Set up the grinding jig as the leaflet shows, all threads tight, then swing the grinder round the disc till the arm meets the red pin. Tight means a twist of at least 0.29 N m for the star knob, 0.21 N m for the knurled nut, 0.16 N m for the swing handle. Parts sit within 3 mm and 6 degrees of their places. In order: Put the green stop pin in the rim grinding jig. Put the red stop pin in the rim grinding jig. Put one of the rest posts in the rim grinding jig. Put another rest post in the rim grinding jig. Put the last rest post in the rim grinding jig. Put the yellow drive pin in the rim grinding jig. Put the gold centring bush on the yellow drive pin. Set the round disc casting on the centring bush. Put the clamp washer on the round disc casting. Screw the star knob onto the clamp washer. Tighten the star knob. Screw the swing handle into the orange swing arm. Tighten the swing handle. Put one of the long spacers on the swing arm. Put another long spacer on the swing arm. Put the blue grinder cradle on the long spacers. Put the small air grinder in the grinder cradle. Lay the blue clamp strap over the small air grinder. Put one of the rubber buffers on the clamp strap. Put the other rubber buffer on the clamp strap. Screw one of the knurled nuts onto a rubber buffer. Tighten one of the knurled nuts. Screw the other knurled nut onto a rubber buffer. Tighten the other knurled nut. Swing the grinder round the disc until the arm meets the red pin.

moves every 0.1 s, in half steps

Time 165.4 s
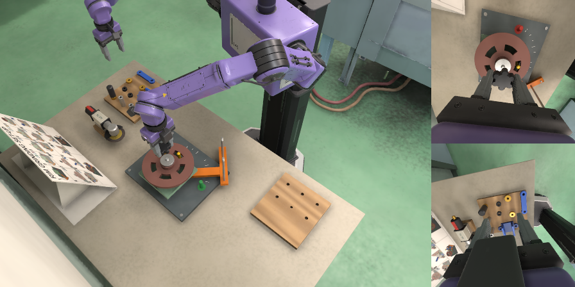C555 R390737527500600500567500574059e438676595 L449739411501600501567499575042e527653419

L500564500
L502556500
L502538500
L502524500
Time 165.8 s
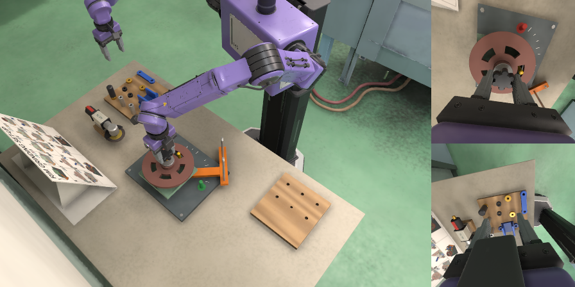C555 R390737527500600500567500574059e438676595 L449748411501600501567499575042e524656419

L500510500
hold
L498502500500500500500
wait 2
L500502500500550500500e508512479
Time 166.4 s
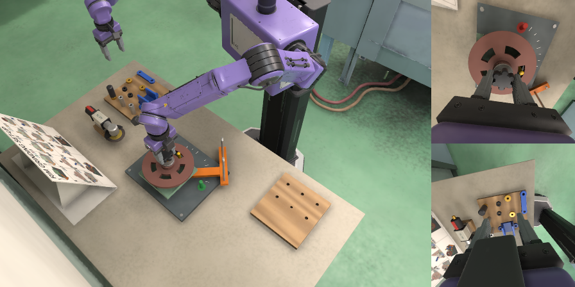C555 R391737527500600500567500574059e438676595 L449749411500600500567499575042e523656419

L500502500500600500500
L500502500500640502500e519534448
L500502500500650502500
L500502500500652502500e519542450
